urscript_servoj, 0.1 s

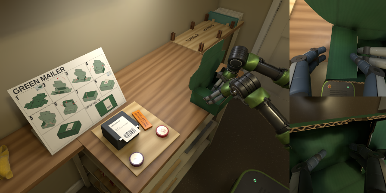R joints -23 16 90 -24 -107 -68, 555 -29 32, 16 31 -94, 2 95 32, 58, tips 0 -38 145, 12 37 147, -12 37 147. L joints -12 -4 115 35 -73 90, 542 78 84, 57 -1 -82, -1 -100 0, 60, tips 0 40 145, 12 -37 147, -12 -37 147. Torso joints 662. Base. Camera 317 808 720, 49 -54 -68, -74 -68 1
servoj([-0.4045, 0.2802, 1.5698, -0.4167, -1.8708, -1.1872]) # right
rq_move(138) # right
set_thumb([0.000, -0.038, 0.145]) # right
set_index([0.012, 0.037, 0.147]) # right
set_middle([-0.012, 0.037, 0.147]) # right
servoj([-0.2094, -0.0734, 2.0148, 0.6046, -1.2734, 1.5649]) # left
rq_move(134) # left
set_thumb([0.000, 0.040, 0.145]) # left
set_index([0.012, -0.037, 0.147]) # left
set_middle([-0.012, -0.037, 0.147]) # left
set_torso([0.662])
set_base([0.000, 0.000, 0.0000])

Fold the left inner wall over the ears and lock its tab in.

servoj([-0.3940, 0.2715, 1.5521, -0.3916, -1.8418, -1.1827]) # right
rq_move(101) # right
set_thumb([0.000, -0.056, 0.146]) # right
set_index([0.012, 0.038, 0.147]) # right
set_middle([-0.012, 0.038, 0.147]) # right
servoj([-0.1768, -0.0251, 1.9648, 0.6613, -1.3649, 1.6113]) # left
rq_move(153) # left
set_thumb([0.000, 0.035, 0.145]) # left
set_index([0.012, -0.033, 0.147]) # left
set_middle([-0.012, -0.033, 0.147]) # left
set_torso([0.661])
set_base([0.000, 0.000, -0.0002])
